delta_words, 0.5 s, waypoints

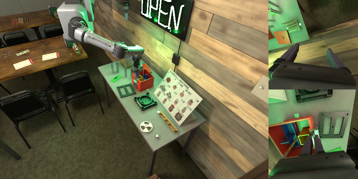R 26 968 1182, 1 100 0, -87 0 -49, 14. L -89 642 1840, 0 100 0, -5 0 100, 94. Base. Camera 1854, 0 70 72, 100 0 0

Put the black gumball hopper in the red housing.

R right 19 down 6 near 150 cw 1 open 23 L down 1 near 1 B500500500
